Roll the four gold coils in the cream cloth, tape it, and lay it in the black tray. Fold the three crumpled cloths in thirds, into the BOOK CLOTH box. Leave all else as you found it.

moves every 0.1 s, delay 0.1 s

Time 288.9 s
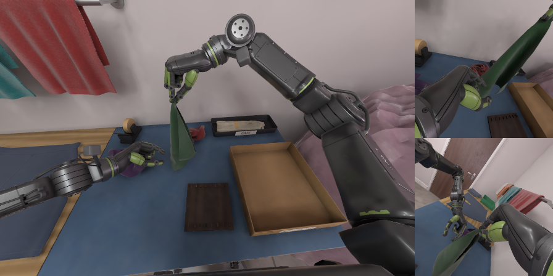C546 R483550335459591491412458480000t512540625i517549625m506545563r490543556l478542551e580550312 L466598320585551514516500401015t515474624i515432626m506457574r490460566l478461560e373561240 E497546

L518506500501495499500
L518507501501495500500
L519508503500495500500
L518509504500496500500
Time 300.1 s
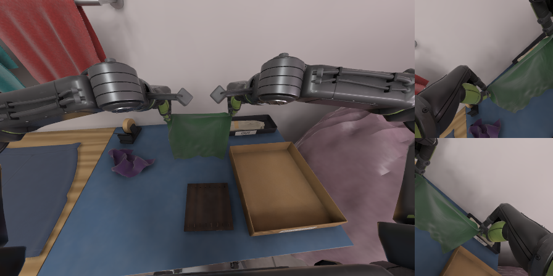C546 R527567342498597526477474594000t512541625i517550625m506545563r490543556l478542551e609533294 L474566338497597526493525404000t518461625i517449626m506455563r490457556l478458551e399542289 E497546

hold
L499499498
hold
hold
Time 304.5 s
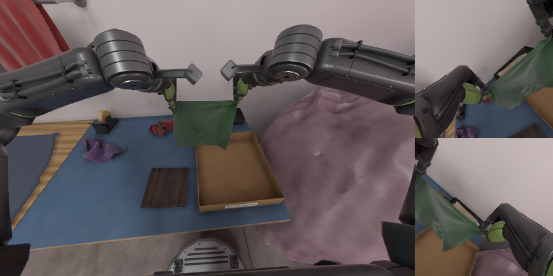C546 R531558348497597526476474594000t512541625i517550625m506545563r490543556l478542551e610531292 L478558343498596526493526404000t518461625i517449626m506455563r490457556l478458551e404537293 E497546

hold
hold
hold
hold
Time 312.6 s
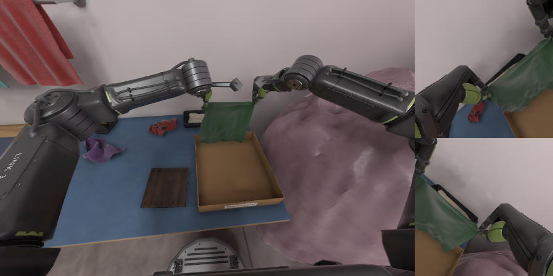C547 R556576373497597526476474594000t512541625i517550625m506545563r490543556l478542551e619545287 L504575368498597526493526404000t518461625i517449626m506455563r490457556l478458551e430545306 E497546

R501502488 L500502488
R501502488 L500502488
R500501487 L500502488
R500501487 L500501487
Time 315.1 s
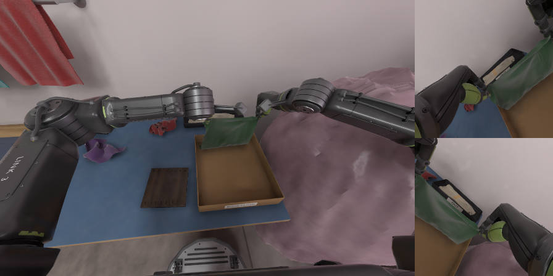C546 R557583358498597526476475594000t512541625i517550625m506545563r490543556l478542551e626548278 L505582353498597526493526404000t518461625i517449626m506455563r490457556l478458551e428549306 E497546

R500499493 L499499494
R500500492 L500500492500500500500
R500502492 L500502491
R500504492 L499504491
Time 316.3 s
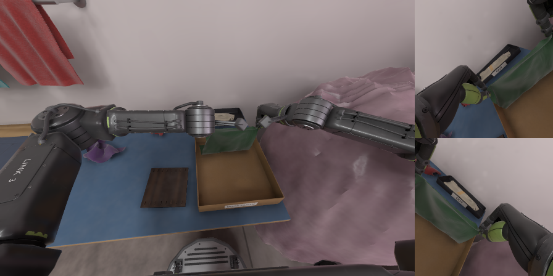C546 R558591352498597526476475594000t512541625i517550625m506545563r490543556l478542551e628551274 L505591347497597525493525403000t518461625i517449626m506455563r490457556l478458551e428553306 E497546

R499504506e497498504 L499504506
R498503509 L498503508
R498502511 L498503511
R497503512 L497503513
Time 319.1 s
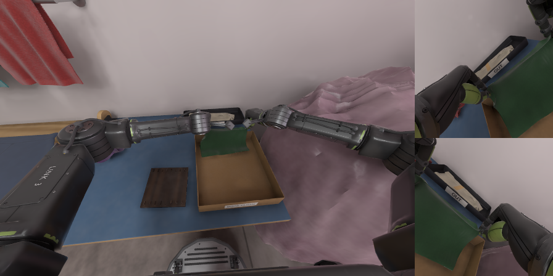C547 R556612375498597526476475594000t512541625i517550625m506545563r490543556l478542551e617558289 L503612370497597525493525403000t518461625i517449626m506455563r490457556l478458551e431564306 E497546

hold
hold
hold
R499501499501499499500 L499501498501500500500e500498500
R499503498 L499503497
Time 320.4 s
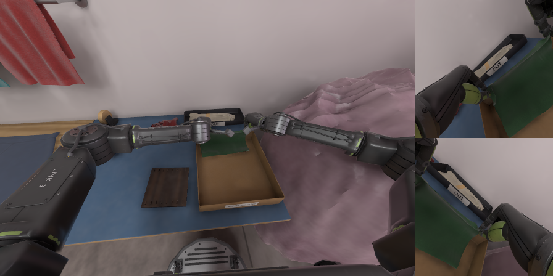C546 R556616374498596529475471592000t512541625i517550625m506545563r490543556l478542551e619562288 L504617369498595530493529405000t518461625i517449626m506455563r490457556l478458551e432567306 E497546

R503508496501500500500 L503505497502499500500
R503505496502500500500 L503504496
R502500500500500500500 L502498501499501500500
hold
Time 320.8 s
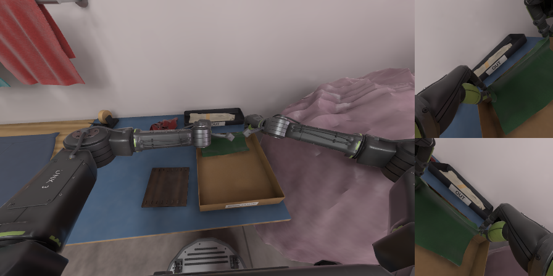C546 R556618374497595530475470592000t512541625i517550625m506545563r490543556l478542551e620563288 L504619368498595531494531405000t518461625i517449626m506455563r490457556l478458551e432569306 E497546

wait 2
L502499500
E499500
E485498
E458495
E423491
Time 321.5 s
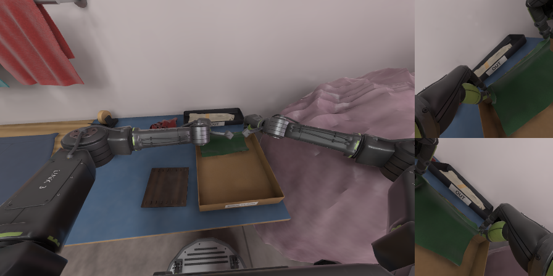C546 R554618375497595530473470592000t512541625i517550625m506545563r490543556l478542551e619563289 L502618369498595530495530405000t518461625i517449626m506455563r490457556l478458551e431568305 E496546

E393488
E373485
E368484
E379486
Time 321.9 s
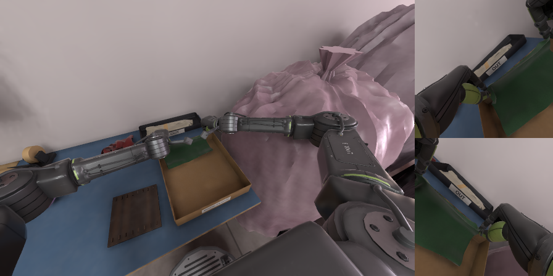C544 R494619382486595526440470574000t512541625i517550625m506545563r490543556l478542551e586564328 L448619356486595527532530410000t518461625i517449626m506455563r490457556l478458551e407569270 E474543

E404489
E440493
hold
hold
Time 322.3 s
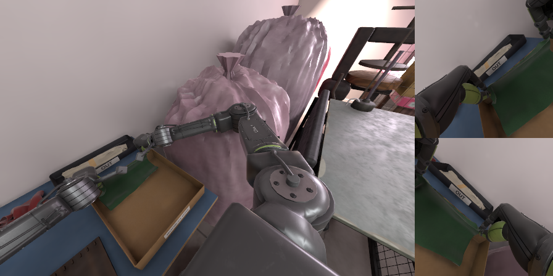C540 R428620361476595518414470541000t512541625i517550625m506545563r490543556l478542551e535565353 L398620318476595518568530433000t518461625i517449626m506455563r490457556l478458551e398570222 E448540

hold
hold
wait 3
R501500502 L501500501
Re499498500 Le501498500
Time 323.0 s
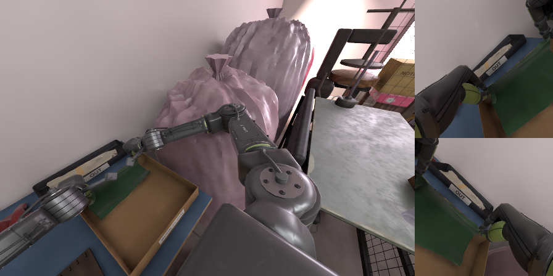C540 R423621358475595517412470537000t512541625i517550625m506545563r490543556l478542551e530565354 L394620314475595517570530436000t518461625i517449626m506455563r490457556l478458551e399570218 E446540

R501501501e498495499 Le502495501
Re498493499 L501500502e502493501
Re498492499 Le503493501
Re498492498 Le503493501
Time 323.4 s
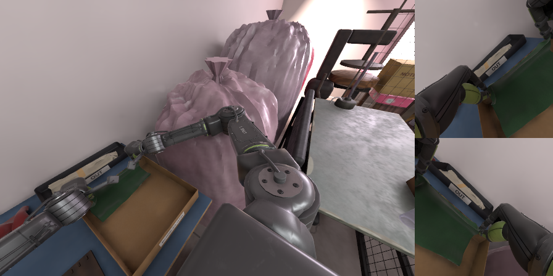C540 R422626357475595516412471537000t512541625i517550625m506545563r490543556l478542551e529568352 L394625313475595517570530436000t518461625i517449626m506455563r490457556l478458551e399573217 E446540

Re497491498 L501498498e504491502
Re497491498 Le504491502
Re497491497 Le504491502
Re497492497 Le504492502
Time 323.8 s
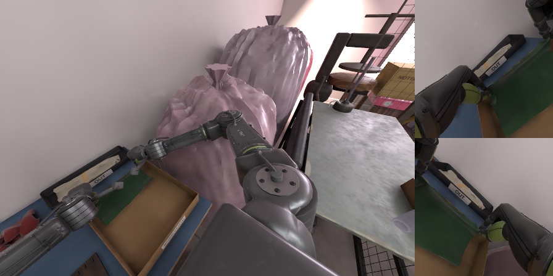C540 R423634357475595516412470537000t512541625i517550625m506545563r490543556l478542551e528572351 L394633313475595517570530435000t518461625i517449626m506455563r490457556l478458551e400577217 E446540

R500498499e497493498 Le504494502
Re498495498 L500499498e503495502
Re498496498 L501498498e503496501
hold
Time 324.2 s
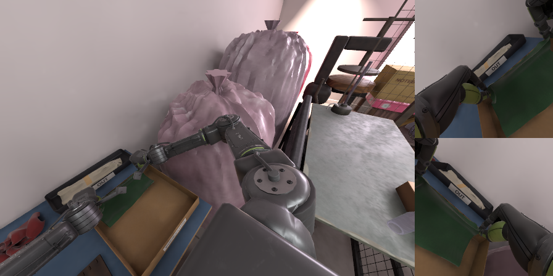C540 R423640357475595516412470537000t512541625i517550625m506545563r490543556l478542551e527576350 L394640313475595517570530435000t518461625i517449626m506455563r490457556l478458551e402580217 E446540

hold
hold
hold
hold
hold
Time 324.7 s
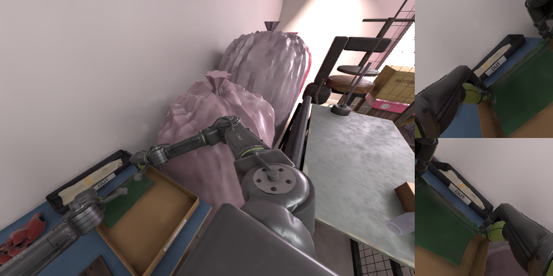C540 R423641357475595516412470537000t512541625i517550625m506545563r490543556l478542551e527576349 L395641313475595517570530435000t518461625i517449626m506455563r490457556l478458551e402581217 E446540

L500498499
R500498499 B500501499
R499498500 L499498500500499500500 B499502498
R498498500500499500500 B498504497
R498498500 L499499500 B498505497
R498498501 L499499500500499500500 B498505496
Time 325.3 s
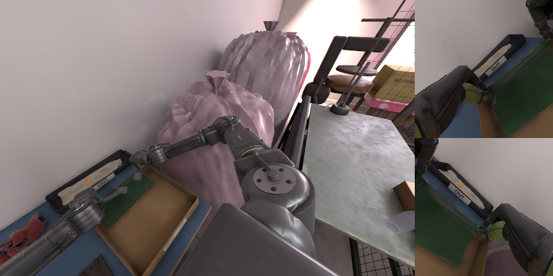C541 R422641357475595516412471537000t512541625i517550625m506545563r490543556l478542551e527576349 L394640313475595516571529436000t518461625i517449626m506455563r490457556l478458551e402581217 E446540

R497499502500499500500 L499499501 B498506495
R497500504 L499499502500499500500 B497508494
R497499504500499500500 L499498502 B497509493
R496498503501498500500 L498498501500498500500 B497509492
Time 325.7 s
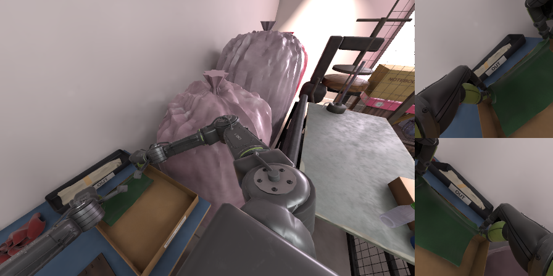C541 R421641358475595516411471536000t512541625i517550625m506545563r490543556l478542551e526576349 L394640314475595516572529437000t518461625i517449626m506455563r490457556l478458551e403581218 E446540

R495498504 L498498503 B496510491
R495498505500498500500 L498499504501498500500 B496511491
R495498505 L498499503501498501500 B496512491
R494498505500498500500 L497499502500498501500 B495513490
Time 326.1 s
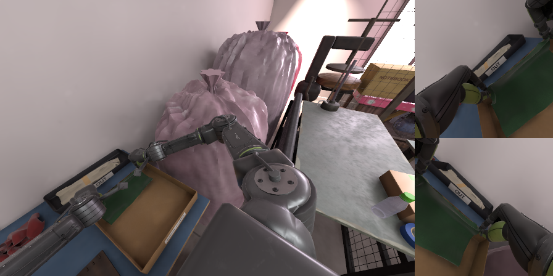C540 R419641361474595515410471533000t512541625i517550625m506545563r490543556l478542551e524575349 L393640316475595516573529439000t518461625i517449626m506455563r490457556l478458551e404581220 E446540

R493499505500498500500 L496499503500498500500 B495513489
R493498505500498500500 L497498504500498500500 B495514489
R493499506500498500500 L497499505500498500500 B495515488
R493499506500498500500 L497499504500497500500 B494515488
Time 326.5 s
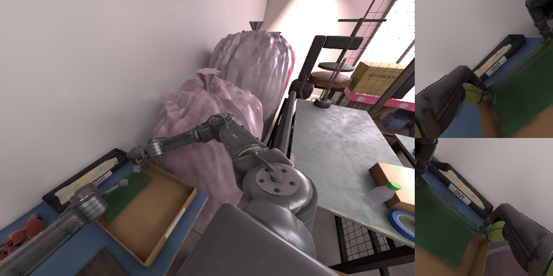C540 R416641364474596514409471531000t512541625i517550625m506545563r490543556l478542551e521573349 L391640318474595515575530441000t518461625i517449626m506455563r490457556l478458551e406582223 E446540

R493498506501497501500 L497498503 B494515488
R492498506501497501500 L497498504501498500500 B494516487
R492499506500498500500 L496499504501497500500 B495516487
R491498506500498500500 L496499505500497500500 B495516487
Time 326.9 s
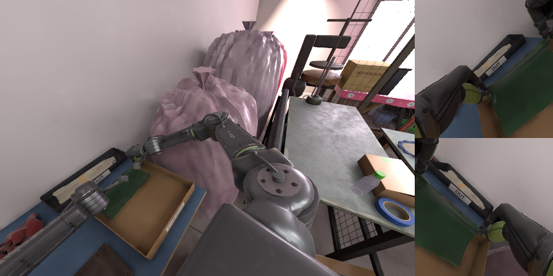C540 R413641367473595513408470527000t512541625i517550625m506545563r490543556l478542551e517572349 L389640320473595514577530444000t518461625i517449626m506455563r490457556l478458551e407582225 E446540

R492499506500497500500 L495499505500497500500 B494516487
R492499506500497500500 L495498505 B494516487
R492497505501498500500 L497498504500498500500 B494516487
R492498505501498500500 L496498503500497501500 B494516487
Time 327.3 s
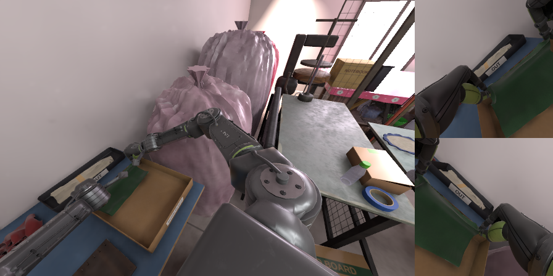C540 R409641370472595512407470523000t512541625i517550625m506545563r490543556l478542551e510567348 L388640323473595513579530447000t518461625i517449626m506455563r490457556l478458551e410582229 E446540

R492499505500498500500 L496499503500497501500 B494516487
R492498505500498500500 L496499503500498500500 B495515488
R492498505500498500500 L496499504501498500500 B495515488
R493498505500498500500 L496498504501497500500 B495514489
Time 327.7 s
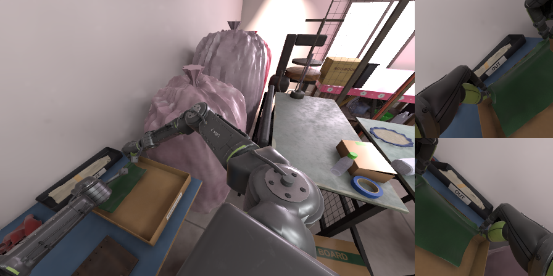C540 R405641374472595511407470520000t512541625i517550625m506545563r490543556l478542551e501561345 L386640325472595511581530450000t518461625i517449626m506455563r490457556l478458551e412582232 E446540

R493497504501498500500e477496488 L497498503 B495514489
R494497503501498500500e484504490 L497498503500498500500e506496509 B495513489
R494499503500498500500e489509492 L497498503500498500500 B495513489
R495499503500498500500e489511493 L497497502500498500500 B496512490
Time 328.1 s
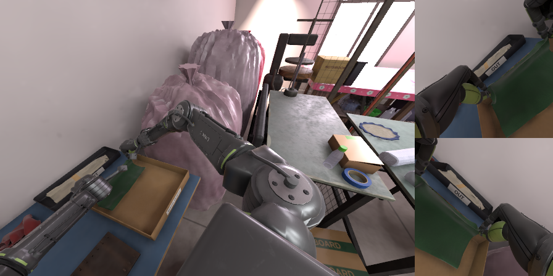C540 R402641376471595511406470517000t512541625i517550625m506545563r490543556l478542551e492558340 L384640327472595511583530453000t518461625i517449626m506455563r490457556l478458551e415582235 E446540

R495500502500498500500e490512493 L497499502500498500500 B496511491
R494498502e491512494 L496499502 B496510492
R496499502500499500500e492512494 L498499501500499500500 B496509493
R497499501e493511494 L499498501500499501500 B497508493
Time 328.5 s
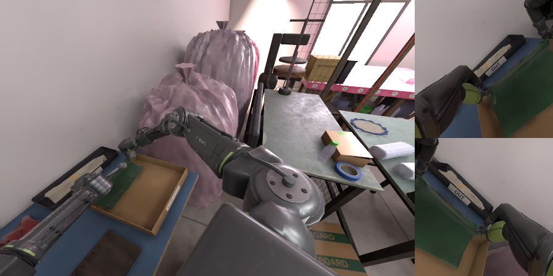C540 R399641378471595509406470514000t512541625i517550625m506545563r490543556l478542551e489562338 L382640328472595510584529455000t518461625i517449626m506455563r490457556l478458551e417581237 E446540

R497499500500499500500 L498498501500499501500 B498507494
R497498501500499500500 L498499501500499500500 B498507495
R497498500 L498499500 B498506496
R499498499501499500500 L500498499501499500500 B498504497
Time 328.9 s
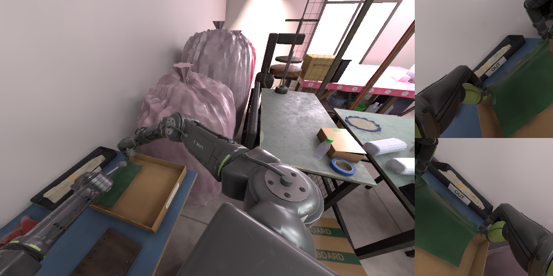C540 R397641379471595509405470513000t512541625i517550625m506545563r490543556l478542551e486565336 L381640330471595509585530457000t518461625i517449626m506455563r490457556l478458551e419581239 E446540

R500498499 L500498499 B499503497
hold
hold
hold
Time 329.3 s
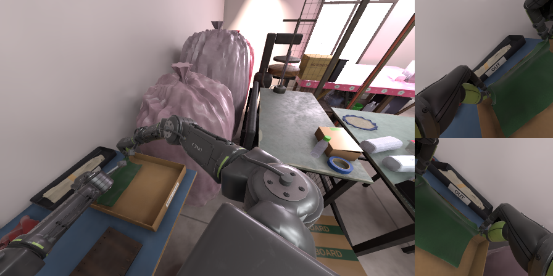C540 R396641380471595509405470512000t512541625i517550625m506545563r490543556l478542551e486567335 L381640330471595510585530458000t518461625i517449626m506455563r490457556l478458551e420581240 E446540

E501500
E515502
E542505
E577509
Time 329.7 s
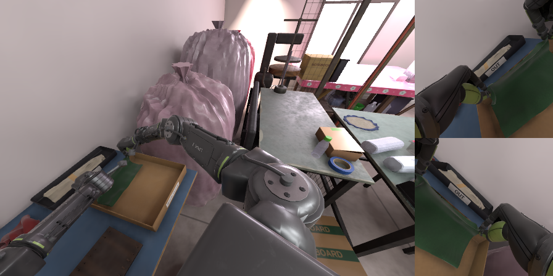C541 R398641381471595509405470513000t512541625i517550625m506545563r490543556l478542551e487566335 L382640331471595510585530456000t518461625i517449626m506455563r490457556l478458551e420581241 E446540

E607513
E627515
E632515
E621514
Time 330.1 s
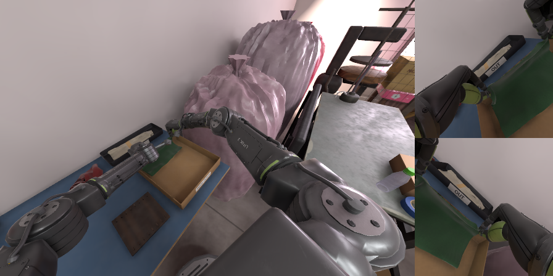C543 R466640411477595520418470548000t512541625i517550625m506545563r490543556l478542551e530565334 L432639371477595520562530427000t518461625i517449626m506455563r490457556l478458551e432580273 E469543

E595511
E560507
hold
hold
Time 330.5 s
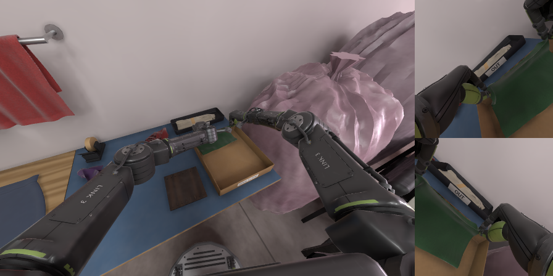C546 R550639411488595528447470579000t512541625i517550625m506545563r490543556l478542551e574564313 L502638389488595528524530408000t518461625i517449626m506455563r490457556l478458551e459579301 E495546

hold
hold
hold
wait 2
R500499496500501500500 L500500497
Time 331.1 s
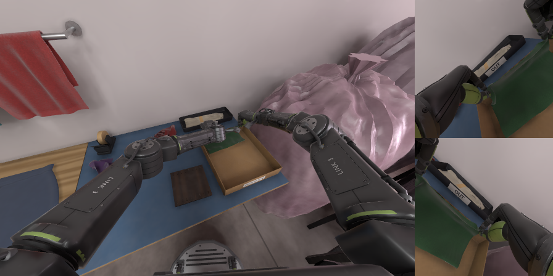C547 R557638409489595528450470582000t512541625i517550625m506545563r490543556l478542551e578564310 L509638389489595528520530407000t518461625i517449626m506455563r490457556l478458551e462579303 E497546

R500501495 L500501495
R501502494501502501500 L501502494500501501500e501507497
R501503493 L500502494
R501502493501502500500 L500503494501502500500
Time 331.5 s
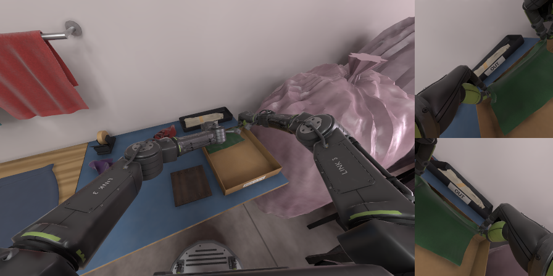C547 R558640408489595529452469582000t512541625i517550625m506545563r490543556l478542551e580563310 L510639388489595528519530406000t518461625i517449626m506455563r490457556l478458551e462580303 E497546

R500501493501502500500 L500502495
R501502494 L500503494501502500500
R501503494500501500500 L500502494
R501503494501502500500 L500502494500501500500
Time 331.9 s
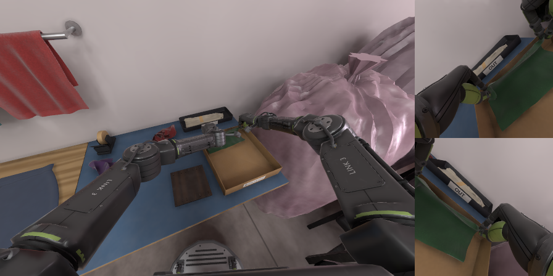C547 R558641406489595530454469583000t512541625i517550625m506545563r490543556l478542551e583563309 L510640386490595530516531406000t518461625i517449626m506455563r490457556l478458551e460581302 E497546

R500501494 L500502495500502500500
R500502493501501500500 L501502494501502500500
R501502494501502500500 L500502494
R501502494 L500502494501501500500
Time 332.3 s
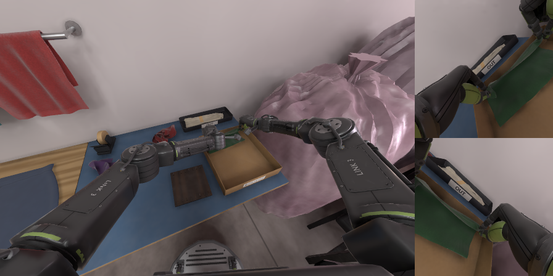C547 R559643404490594531456468584000t512541625i517550625m506545563r490543556l478542551e587564308 L511642384490595531514532406000t518461625i517449626m506455563r490457556l478458551e458583302 E497546

R500502494500501501500 L501502495501502500500
R500502494500501501500 L500503495
R500503493501502500500 L500503494500501500500
R501502494 L500502494501501501500e500507496
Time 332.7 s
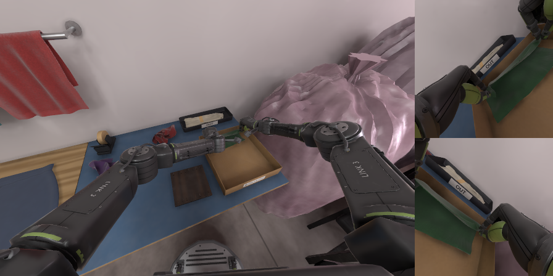C547 R559644402490594532458467584000t512541625i517550625m506545563r490543556l478542551e590566306 L511644383491594532513533406000t518461625i517449626m506455563r490457556l478458551e457584302 E497546

R501502494501501500500 L501502494501502501500
R501501494 L501502494
R500503493500501500500 L500502494501501500500
R500502494501502501500 L501502494501501500500
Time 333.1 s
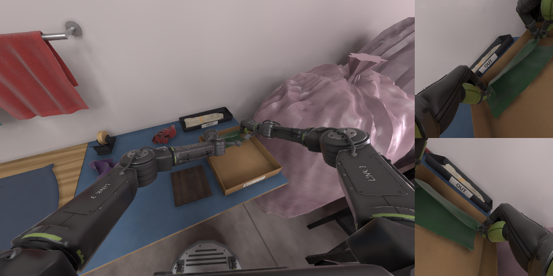C547 R560646400491594533459466585000t512541625i517550625m506545563r490543556l478542551e594569304 L512645381490594533510534406000t518461625i517449626m506455563r490457556l478458551e456586301 E497546

R500502494 L501502495501501500500e500508496
R501503494501501500500 L501502494501501500500
R501502494501501500500 L500502494501501500500
R500502494501502500500 L500502495
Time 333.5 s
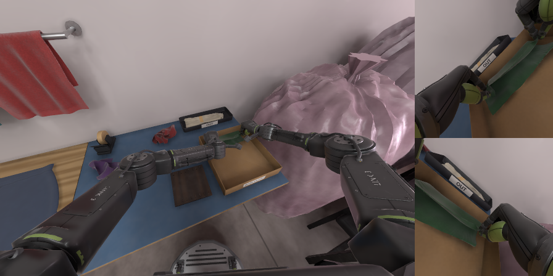C547 R561647399491593535461465585000t512541625i517550625m506545563r490543556l478542551e597572301 L513646379491593534509535407000t518461625i517449626m506455563r490457556l478458551e456589300 E497546

R500502494 L500502495501501500500
R501502494 L501502494501502500500
R501502494501501500500 L500502494
R501502494 L500502495
